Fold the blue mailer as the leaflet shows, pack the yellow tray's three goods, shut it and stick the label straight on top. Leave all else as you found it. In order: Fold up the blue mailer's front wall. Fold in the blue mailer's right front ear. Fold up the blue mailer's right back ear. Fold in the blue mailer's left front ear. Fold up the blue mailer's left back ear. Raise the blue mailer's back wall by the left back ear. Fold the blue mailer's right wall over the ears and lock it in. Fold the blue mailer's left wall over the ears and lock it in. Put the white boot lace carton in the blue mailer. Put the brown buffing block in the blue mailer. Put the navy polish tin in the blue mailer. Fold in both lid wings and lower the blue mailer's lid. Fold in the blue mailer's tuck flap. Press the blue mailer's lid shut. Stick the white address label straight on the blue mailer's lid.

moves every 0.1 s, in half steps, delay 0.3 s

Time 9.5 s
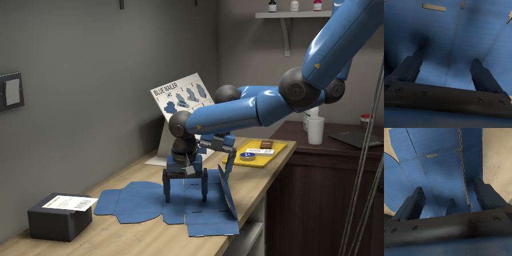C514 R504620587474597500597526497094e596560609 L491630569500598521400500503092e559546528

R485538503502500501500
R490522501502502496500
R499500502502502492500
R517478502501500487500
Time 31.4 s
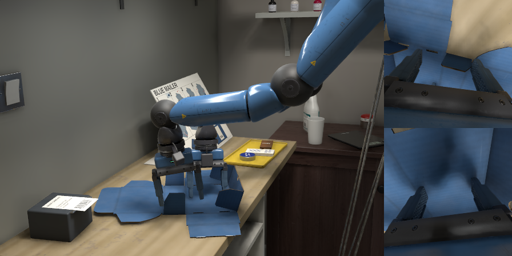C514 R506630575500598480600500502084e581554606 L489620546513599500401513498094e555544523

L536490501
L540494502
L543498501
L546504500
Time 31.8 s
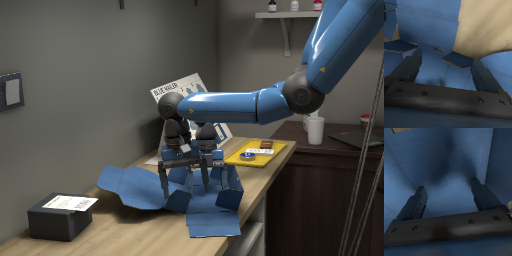C514 R506630575500598480600500502084e581554606 L494615546511599501401511498094e562549522

L546510500
L545516502
L540522502
L534526500499500493490
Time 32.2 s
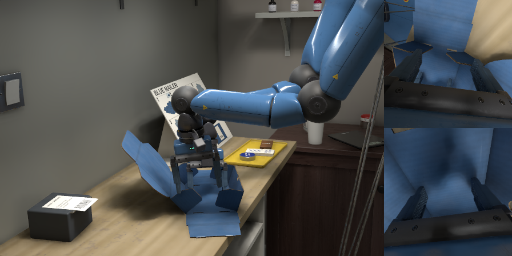C514 R506630575500598480600500502084e581554605 L503613547511599501401511498094e570554520

L520528502499500502500
L505528503499500511479
L495526513499502511500
L490522522500502509487
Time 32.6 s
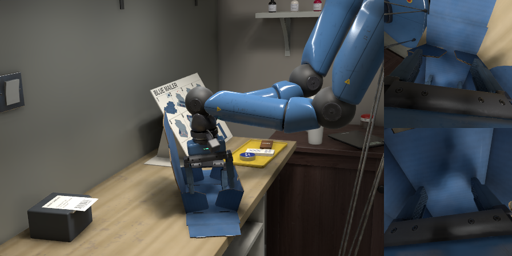C514 R506630575500598480600500502084e580554605 L509614547508600500400508497093e578557518

L491524525
R503522499498500499476 L494524524
R504486502 L497530514
R503444511498500499460 L498534504
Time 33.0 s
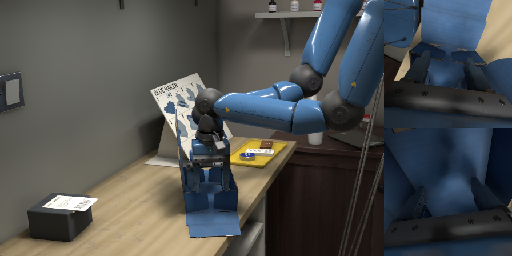C514 R506630575500598480600500502084e580554605 L508616551499600500400499498066e580557519

R494408531497504501460
R492408557500512500460
R489438587503538495460
R486472609508566490460
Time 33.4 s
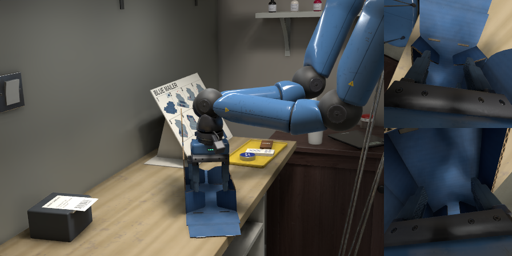C514 R507618578500598479600500501070e584556607 L507616553499600500400499498065e580557520

R487494619508578489460
R491506620509582491460
R497522617509582491500
R505538612509580491500
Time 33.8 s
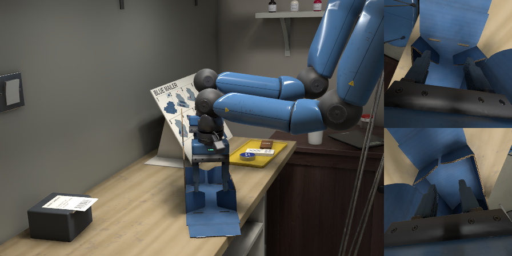C514 R506609604496599485588496453020e587557613 L508616553499600500400499498065e580557520

R514556603509580491500
R521568594510580490500
R522566581510580490500
R517554564509574491500
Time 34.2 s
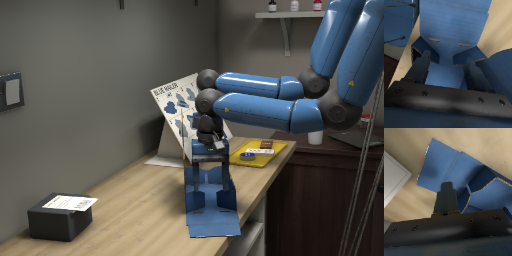C514 R510619627496600494544496410000e590558618 L508616553499600500400499498065e580557520

R508532536506544494500
R499510511503514499500
R496502500
hold
